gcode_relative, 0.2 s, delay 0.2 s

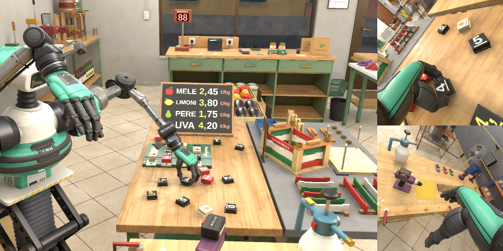R 516 -153 462, 0 0 -100, 100 0 0, 96, tips 15 -12 123, 21 106 124, 4 106 125, -13 107 122, -28 104 102. L 399 452 21, 1 0 -100, -99 -12 -1, 35, tips 15 -23 124, 24 -73 125, 6 -73 124, -10 -40 63, -21 -39 56. Base. Camera 1191 -678 775, -54 77 -35, 82 58 2

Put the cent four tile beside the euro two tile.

T2 G91 G1 X-5.2 Y14.8 Z22.0 A-0.1 B0.1 C-7.9 S20.1
T2 M100 (middle) -0.2 0.2 1.0
T2 M100 (ring) 0.0 -0.1 -1.8
T2 M100 (little) -0.5 0.2 -1.6
